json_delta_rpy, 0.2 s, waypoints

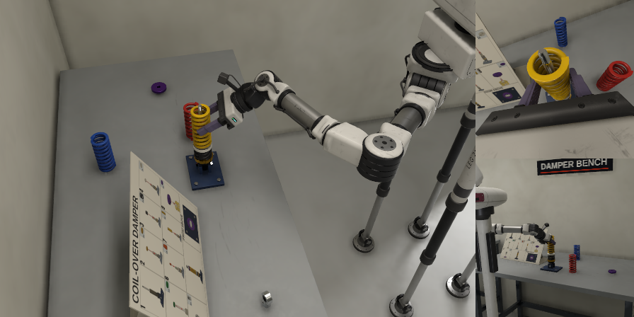R 847 -144 985, 81 -19 -55, -22 -97 0, 54. Base. Camera 1057 861 1937, -20 -65 -73, -95 30 0

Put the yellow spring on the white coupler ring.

{"arm": {"position": {"x": -1.9, "y": 0.6, "z": -6.0}, "rotation": {"roll": -0.3, "pitch": 0.1, "yaw": -0.4}, "grip": 0.38}, "base": {"forward": 0.4, "left": 0.0, "turn_left": 0.0}}
